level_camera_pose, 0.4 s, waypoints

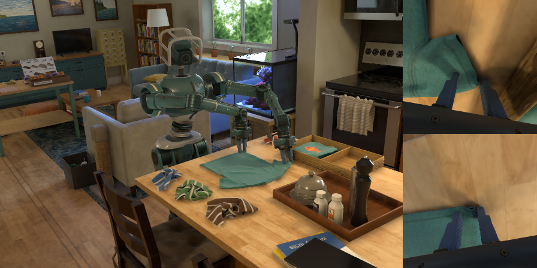R 185 828 2039, 3 99 -15, 81 7 58, 25. L 400 828 1871, 11 96 -25, 82 5 57, 35. Base. Camera 843, -2 33 94, 100 5 0
R546707760503599485581507558025 L600707718511596475582505557035 B500500500

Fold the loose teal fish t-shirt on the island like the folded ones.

R546707759503599485581507558019 L599708717510596475582506558030
